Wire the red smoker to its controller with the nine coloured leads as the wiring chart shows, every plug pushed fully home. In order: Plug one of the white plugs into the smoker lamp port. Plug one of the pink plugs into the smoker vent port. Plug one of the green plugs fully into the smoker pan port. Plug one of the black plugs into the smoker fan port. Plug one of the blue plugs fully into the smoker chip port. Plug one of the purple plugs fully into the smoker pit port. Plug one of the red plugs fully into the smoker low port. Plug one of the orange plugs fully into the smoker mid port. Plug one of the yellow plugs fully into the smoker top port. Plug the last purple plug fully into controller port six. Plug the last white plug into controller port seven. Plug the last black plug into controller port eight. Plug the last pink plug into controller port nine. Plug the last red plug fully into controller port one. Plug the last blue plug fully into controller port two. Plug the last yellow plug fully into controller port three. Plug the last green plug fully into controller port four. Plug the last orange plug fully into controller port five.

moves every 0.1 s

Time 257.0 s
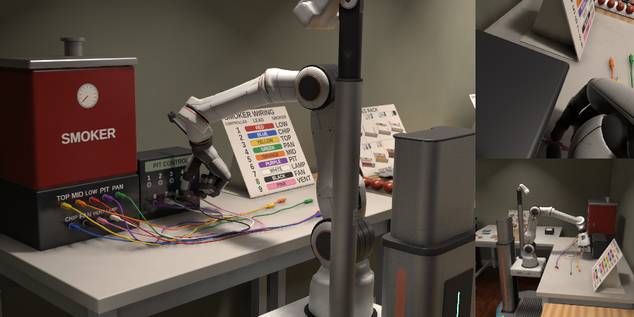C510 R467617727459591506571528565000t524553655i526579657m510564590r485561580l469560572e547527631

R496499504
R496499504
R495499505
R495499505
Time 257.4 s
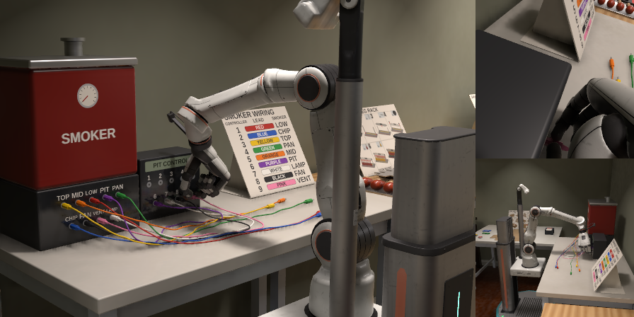C510 R466617728459591506571528565000t524553655i526579657m510564590r485561580l469560572e546527632

R495499505
hold
R497498504
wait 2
R499498502t504514493i503487493
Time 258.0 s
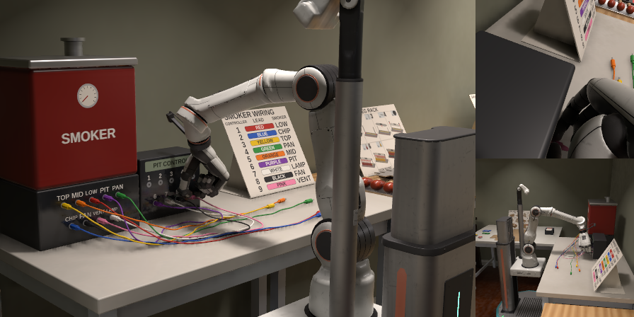C510 R466617728459591506571528565000t524553655i526579657m510564590r485561580l469560572e546527632

R500498500t500501499i500499499
Rt500499500i500501500
R500498500t499498500i499502500
R503496499t500497500i500502500
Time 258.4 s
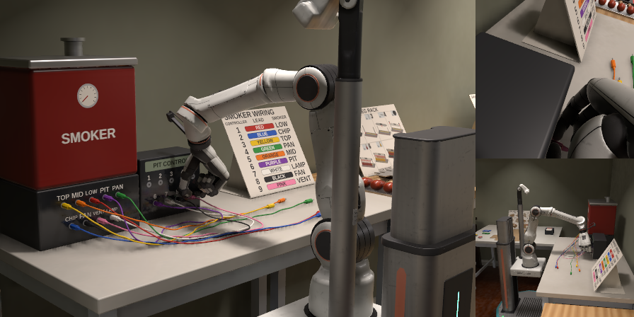C510 R465616728459591506571528565000t524552655i526580657m510564590r485561580l469560572e546527632

R507492497t500497500i500503500
R512484494t500496500i499506500m500499505r500499502l500499502
R517477490m500498510r500500505l501497507
R523472483500501500500i499503499m499497511r500498506l501498505
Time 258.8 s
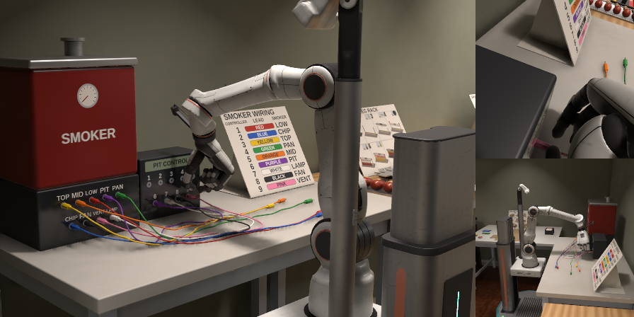C510 R470610726459591506571528565005t524548655i525586657m510563595r486560582l468558575e551526628

R530473478500503499500t501499500i500500499m499500508r501495506l501498507
R538482483501511498500m500500503r500497506l501499506
R544493492501519496500m500500503r500498505
R544501499501523496500m500500503
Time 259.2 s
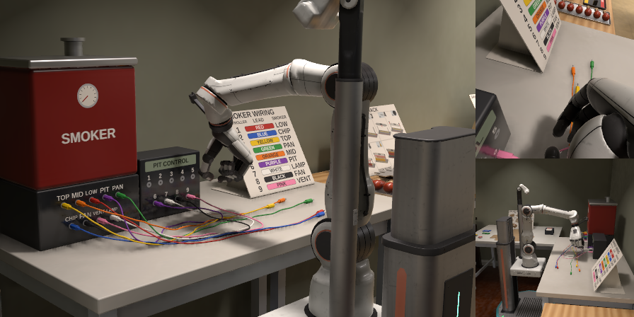C510 R486602719462591514581525554006t525547655i525587657m509562602r486557590l469556583e561525619

R543504502501524495500m500500503r500500503l501500502
R542505502501524495500
R543506503501526495500r500501502
R544506503501526495500
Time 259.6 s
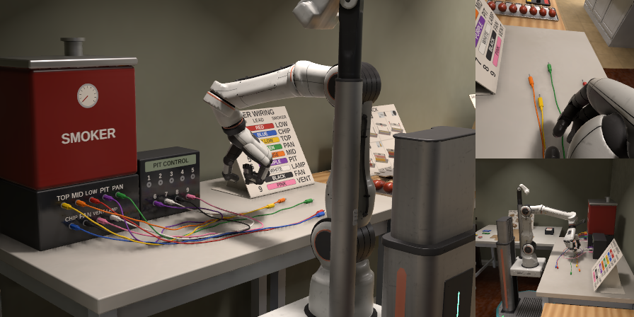C510 R505604720474592528596520521005t525547655i525587657m509561605r486557593l470556585e562525618

R543506503501525495500
R543506504502525494500
R543506504502526494500
R542506504502525495500
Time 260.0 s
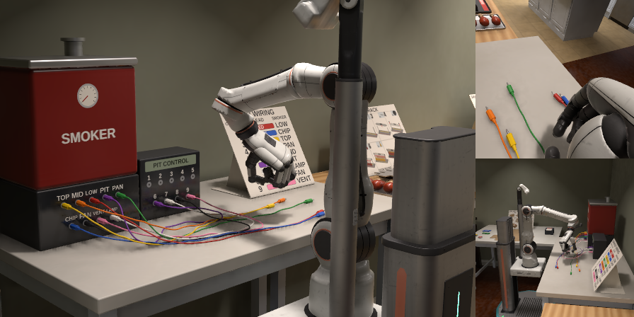C510 R524606722492593537598514485005t525547655i525587657m509561605r486557593l470556585e559525620

R542506504502525495500
R543506504501526495500
R542507505501525495500
R541511504502523495500
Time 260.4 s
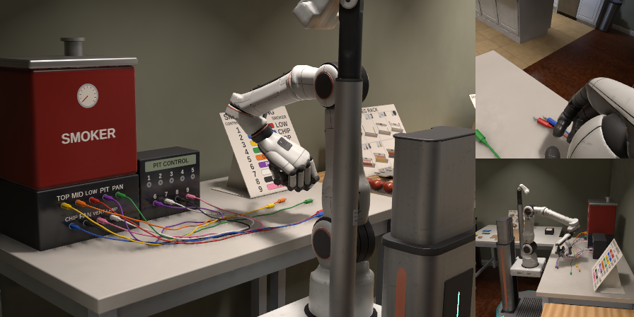C510 R544609723511592538586510451005t525547655i525587657m509561605r486557593l470556585e556525626

R540516501502521495500
R530521497501514497500
R520524494500507498500
R510519494500503499500
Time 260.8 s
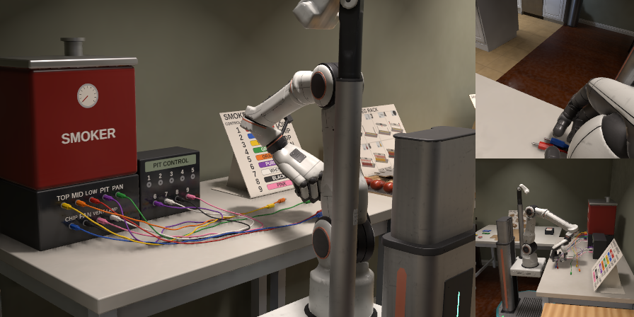C510 R557617722523591536574508433005t525547655i525587657m509561605r486557593l470556585e555526630

R505512496500501499500
R502504498
R501501499
hold
hold
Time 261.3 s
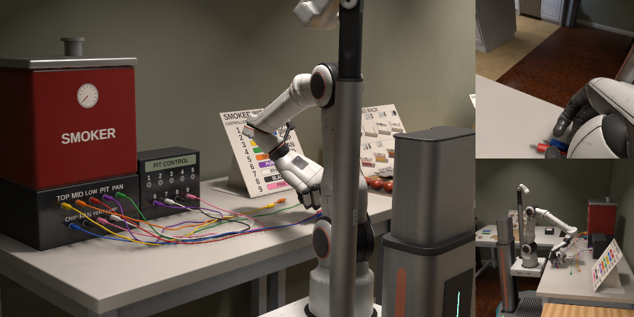C510 R559621721524590536574507433005t525547655i525587657m509561605r486557593l470556585e555526631

R501500500500499500500
R501501502500498500500
R503501504500497500500
R504502506500495500500
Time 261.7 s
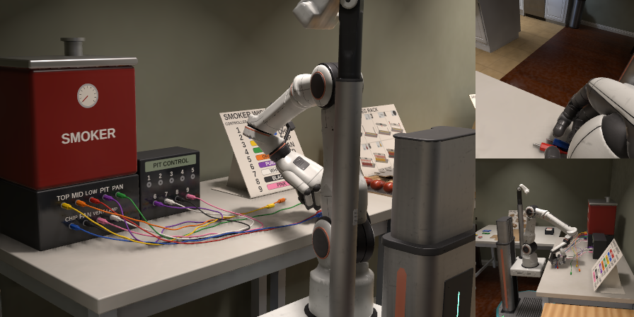C510 R559621723523590536576507435005t525547655i525587657m509561605r486557593l470556585e555526631

R505503508500493500500
R506504508500492500500
R503506504500494500500
R497508497
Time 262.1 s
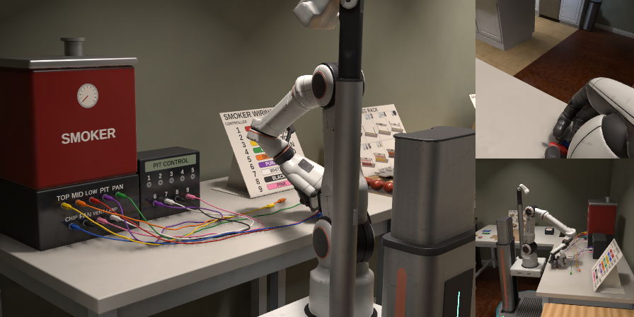C510 R561624725519591538582507443005t525547655i525587657m509561605r486557593l470556585e556526630

R492505492501499500500
R490501488
R489500486
R489499487
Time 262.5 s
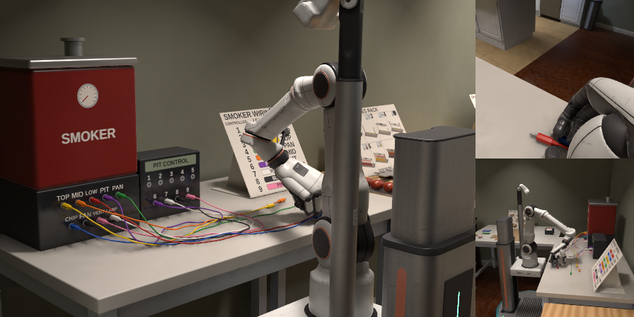C510 R556625721519590539582507443005t525547655i525587657m509561605r486557593l470556585e556525627

R490498489
R493497491
R497495496
R500493500
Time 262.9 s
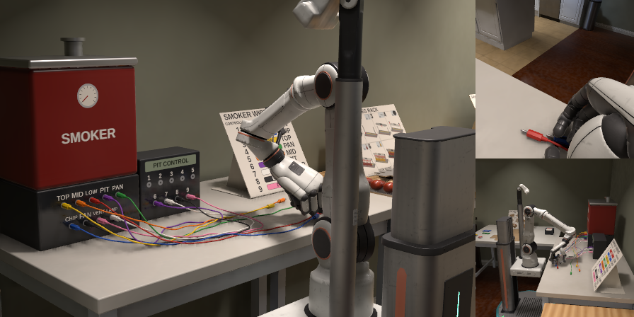C510 R553623718519590539582507444005t525547655i525587657m509561605r486557593l470556585e557525625

R501494501
R501497501
R501499501
hold
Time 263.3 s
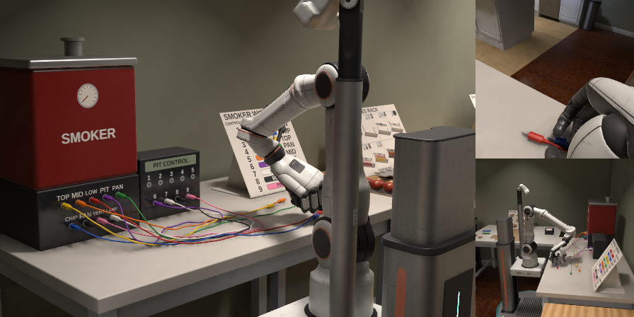C510 R554622718519590539582507443005t525547655i525587657m509561605r486557593l470556585e557525625

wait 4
R500500499
hold
hold
hold
R501500502500500499500
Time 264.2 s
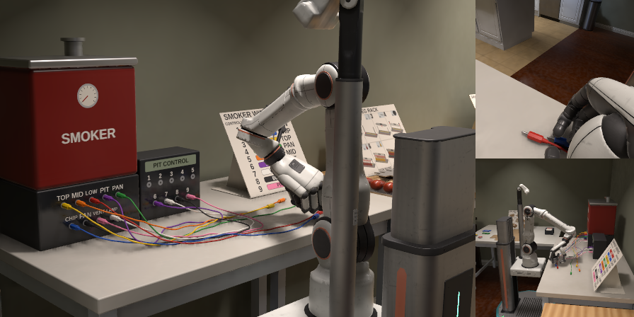C510 R554622718519590539582507443005t525547655i525587657m509561605r486557593l470556585e557525625

R502500504501500497500
R504500507503499494500
R506500510504499493500
R505501508503499494500
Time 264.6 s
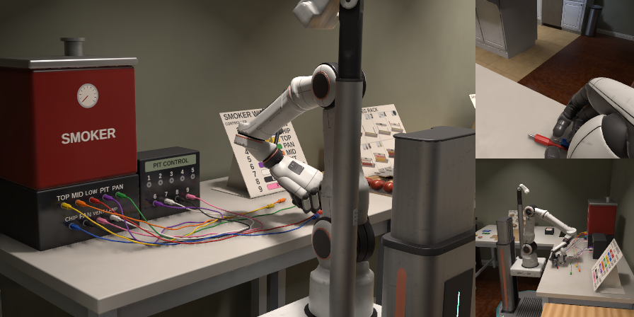C510 R556622721525587542583503444005t525547655i525587657m509561605r486557593l470556585e555526628

R503501505502499495500
R502500502
hold
hold
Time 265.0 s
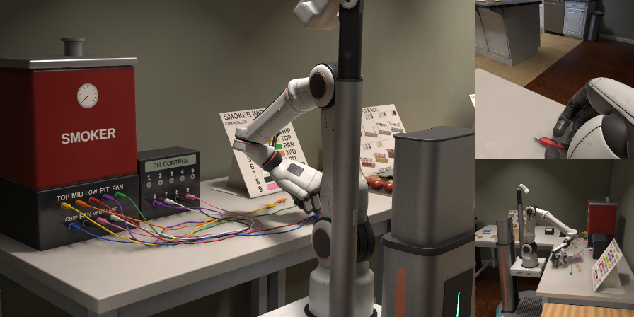C510 R557622723529585544584500445005t525547655i525587657m509561605r486557593l470556585e554526629

hold
R502501500
R504503500
R506506500
R508509499
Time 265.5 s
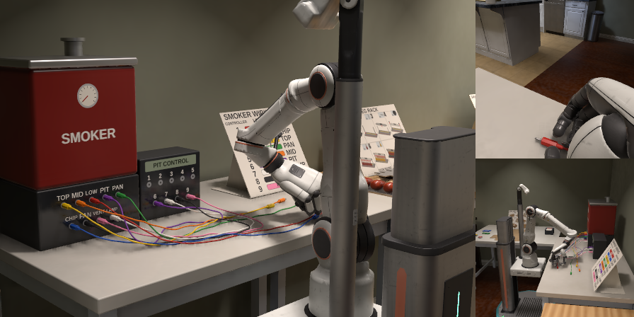C510 R558624723529585544584500445005t525547655i525587657m509561605r486557593l470556585e554526630

R507509500
R505508500
R502506500
R501503499
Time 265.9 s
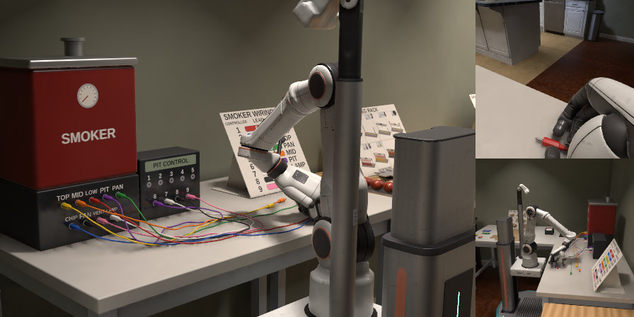C510 R560627723529585544584500445005t525547655i525587657m509561605r486557593l470556585e554526631

R501502499r500500501
hold
Rr500500502
hold
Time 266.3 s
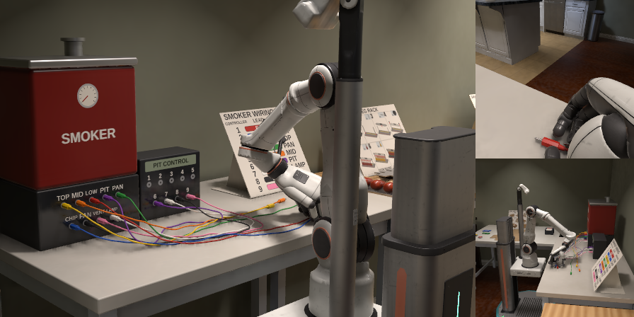C510 R561628723528586543584500445005t525547655i525587657m509561605r486557593l470556585e554526630

Rt499503500i500497500
Rt500505500i501495500r500500501
R500501500
R500500500t500504500i500495500
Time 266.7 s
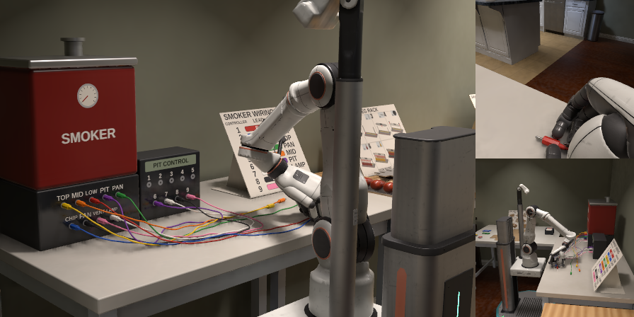C510 R560628723528586543584500445000t525551655i526582657m509561605r486557593l470556585e554526630

Rt500503500i500495500
Rt500498500i500499500
Rt501501498i501498498m500500499r500500499l500500499
Rt501505496i501495496m500500496r500500496l500500496
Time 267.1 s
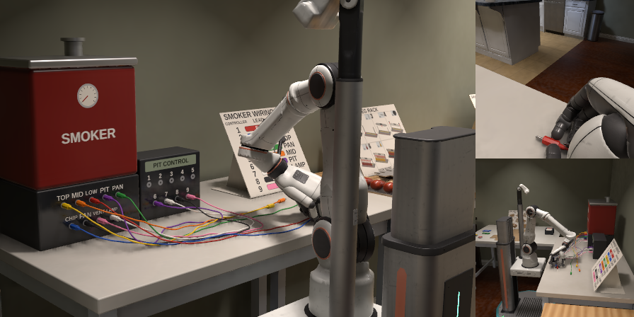C510 R561628723528586543584500445000t525551655i526581657m509561605r486557593l470556585e554526630

Rt501508496i501493496m500500495r500500496l501500496
Rt500505498i500496498m500500495r500500496l501501496
Rt500506498i501495498m500500495r500500496l501501496
Rt500503499i500497499m500500496r500500496
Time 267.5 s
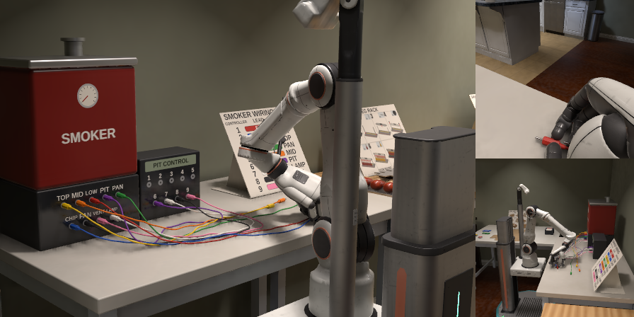C510 R560628723529585543584500445000t525552654i526580656m509562598r486557588l470557580e554526630

Rt500502499i500498499m500500496r500501496l500501497
R500499500m500500496r500501496l500501497
R500496500m500501496l500501497
R500491500t500503499i500497499r499502498l500501497
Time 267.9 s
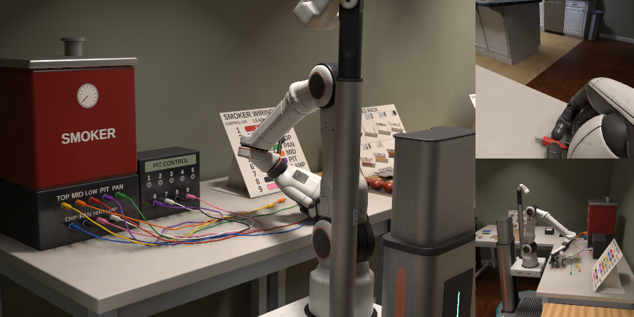C510 R560627723529585543584500445000t525552654i526580656m510562593r487558583l470558575e554526630

R499482499
R496475499501499500500
R490467497501497501500m500501499r500501499
R482462495500494502500t501504498i501496498r500502498
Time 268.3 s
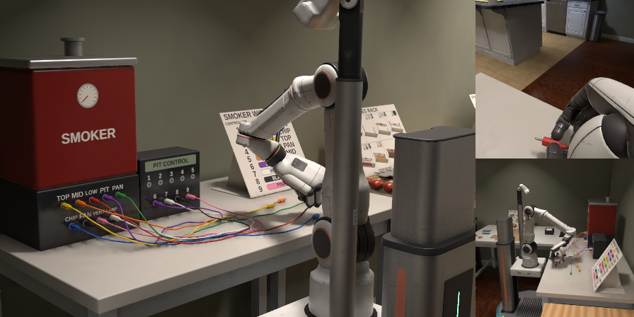C510 R558616722527585545585501447000t524552654i526580656m510563592r486559582l469559574e557525625

R471469491500490503500t501505498i501495498m500501498l500500499
R459479487500486505500t501506498i501494498
R452488484500484507500t501507497i501494497
R450493484500482507500t501508497i501493496m500500499
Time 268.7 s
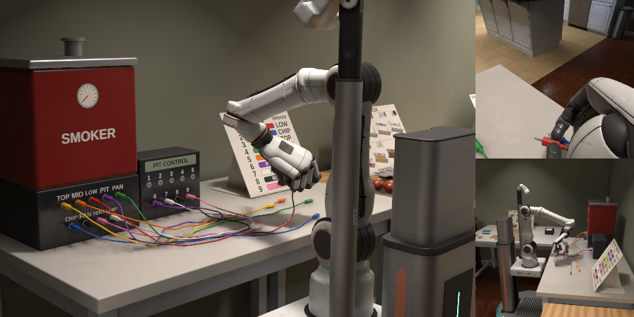C510 R541606717512587549593508464000t524552654i526579657m510564590r486561580l469559573e563525617

R451495484499482507500r499500499
R450495484499481508500i501492496l501501499
R450496485499481509500
R450496484498481509500
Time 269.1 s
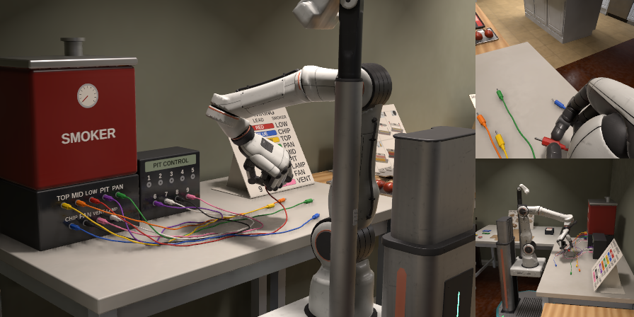C510 R518604711490587548598517490000t524552654i526579657m510564589r485561579l469560572e567526613

R451495485498482508500
R450495485499481508500
R449496485499481509500
R451496485499482509500
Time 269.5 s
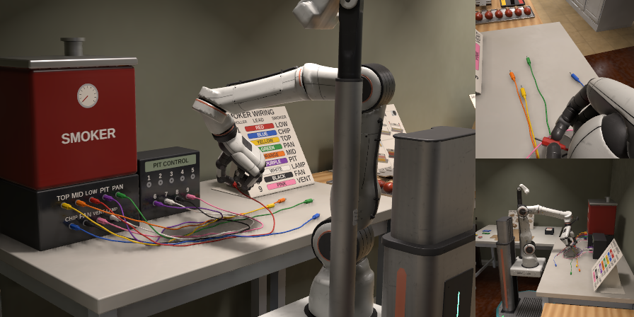C510 R495602704469585542595527516000t524552654i526579657m510564589r485561579l469560572e569526614

R450495486498481509500
R451496486498481508500
R450496486499481508500
R450496486499481509500
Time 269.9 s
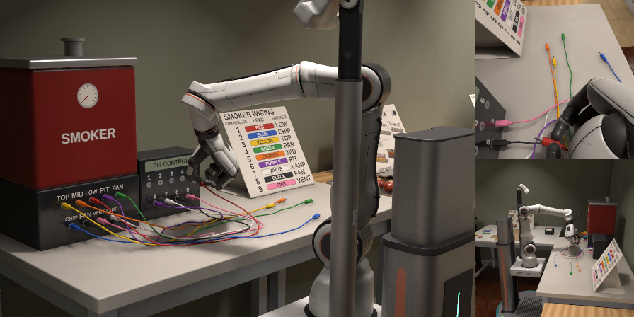C510 R471600697451582530584536540000t524552654i526579657m510564589r485561579l469560572e568526616

R453497489499482509500
R458500492499485507500
R467506499499489505500
R477511506499494504500
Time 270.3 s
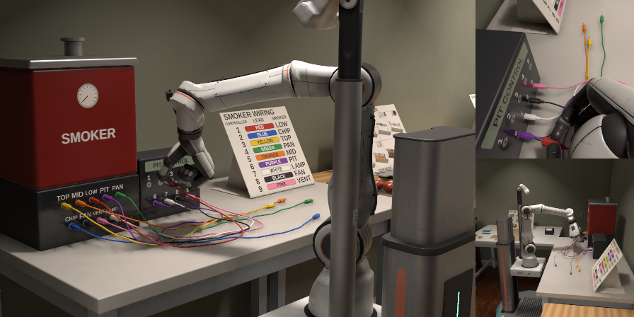C510 R452600694439577517570544556000t524552654i526579657m510564589r485561579l469560572e563525618

R487511508
R493507506500499501500
R498503503
Rt501507497i501493496
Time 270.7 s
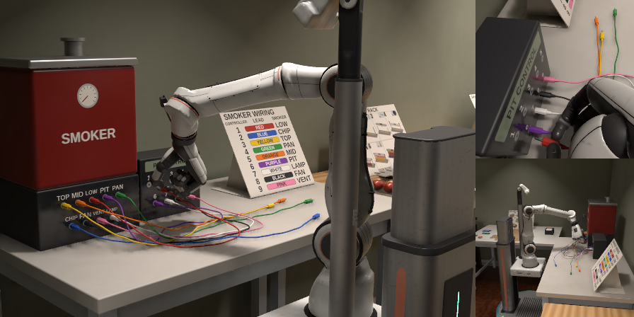C510 R448604696437576515569545557000t524552654i526579657m510564589r485561579l469560572e559525620

Rt501504499i501496498
Rl500499501
Rm500500501r500500501
Rm500500502
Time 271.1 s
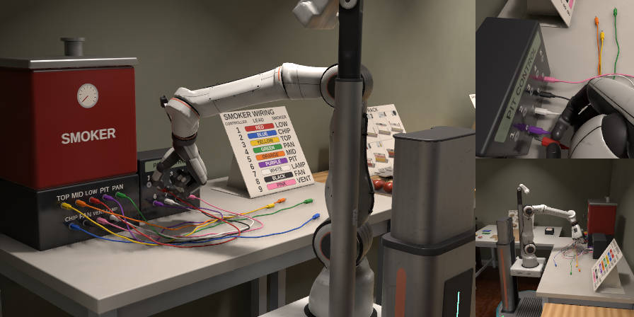C510 R448604696437576515568545557000t524552655i526579657m510564590r485561580l468559573e559525620

R500499501r500500501l501500501
R498499503499499500500
R496498505498497499500
R493497508498496498500
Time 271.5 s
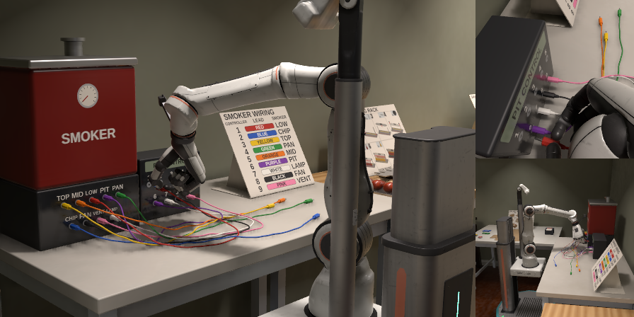C510 R447603697438577512567545559000t524552655i526579657m510564591r485561581l469559573e558525621

R492497509498497498500
R493498509499498498500
R495499507
R496499504
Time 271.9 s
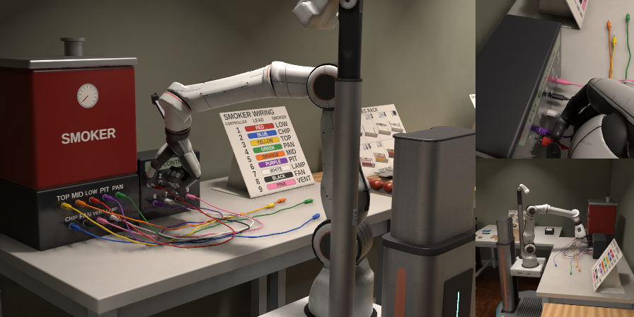C510 R443603701439579509567545560000t524552655i526579657m510564591r485561581l469559573e553525624

R498499503
R498499503
hold
R500499501
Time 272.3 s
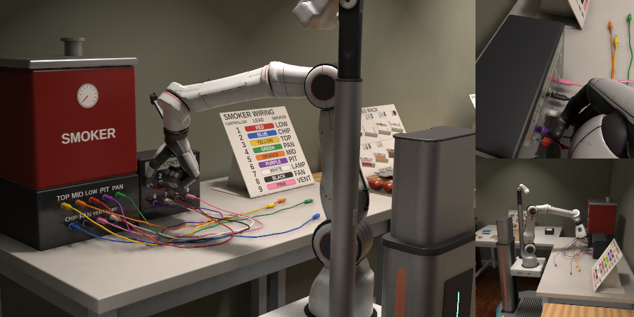C510 R443603701439579509567545560000t524552655i526579657m510564591r485561581l469559573e551526624

Rt502504498
Rt502505497i501495497m500500499r500500499
Rt502506497i501494497l501500499
R500499501t502510496i501491495
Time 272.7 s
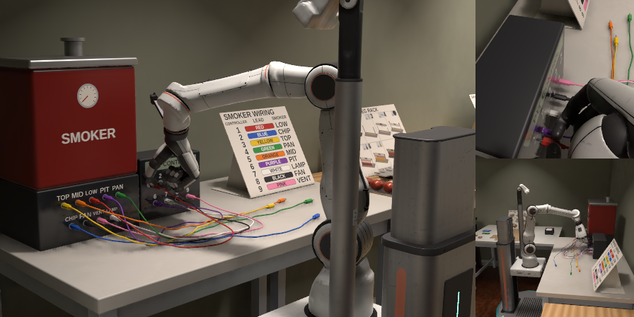C510 R443603702439579509567545560000t524552654i526579657m510564590r486560580l469559573e552526624

R499499502t502513494i502488493
R498500503r500501499
R498500503t503514494i503487493m500500499
R498499504
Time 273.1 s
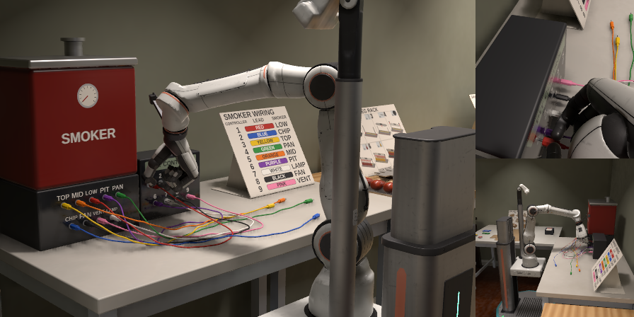C510 R442603702439579509567545560000t524553655i527579657m510564590r486561580l469559572e551526625

R499499503
R498499503
hold
hold
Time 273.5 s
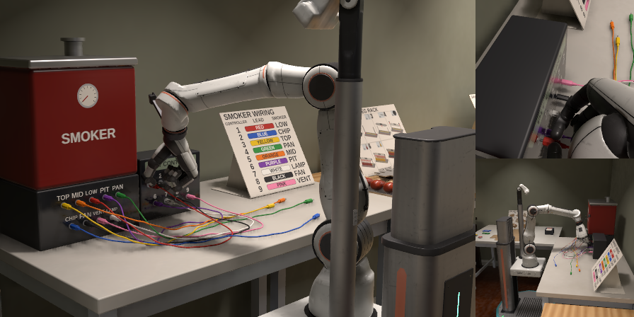C510 R441603703439579509567545560000t523553655i527580657m510564589r486561580l469559572e550526625

hold
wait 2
R500500501t502507497i500492496
Rt500501500i500499500
R501500500t500499500i500501500
